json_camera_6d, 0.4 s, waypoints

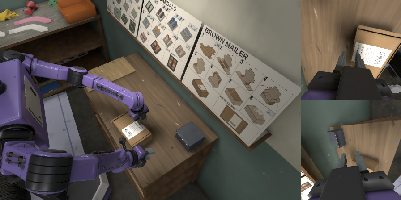R -5 255 957, 57 10 82, -56 78 30, 30. L -48 111 1135, 13 53 84, -78 58 -24, 30. Base. Camera 1884, -1 -62 -78
{"right": {"position": [-0.005, 0.255, 0.957], "rotation": [0.603, 0.623, -0.498, -0.557, 0.776, 0.296], "gripper": 0.030}, "left": {"position": [-0.048, 0.111, 1.135], "rotation": [0.611, 0.622, -0.489, -0.780, 0.577, -0.242], "gripper": 0.030}, "base": [0.000, 0.000, 0.000]}

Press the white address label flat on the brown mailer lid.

{"right": {"position": [-0.006, 0.254, 0.958], "rotation": [0.604, 0.623, -0.497, -0.557, 0.776, 0.296], "gripper": 0.030}, "left": {"position": [-0.042, 0.124, 1.155], "rotation": [0.610, 0.616, -0.498, -0.779, 0.582, -0.233], "gripper": 0.030}, "base": [0.000, 0.000, 0.000]}
